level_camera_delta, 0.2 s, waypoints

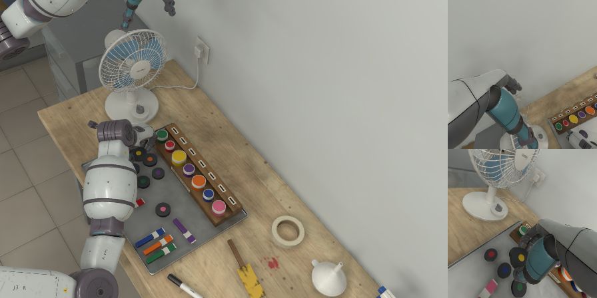R -144 1267 929, -1 100 -1, 58 1 81, 51, tips 21 21 153, 34 93 155, 9 92 154. L -116 790 1045, 0 100 0, -80 0 -60, 119, tips 21 14 152, 30 -130 154, 6 -130 154. Base. Camera 1371, 9 79 60, 99 -12 0

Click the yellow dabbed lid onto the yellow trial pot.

R555500509501516499485t500506499i500497500m500497499 L500500500 B500500500
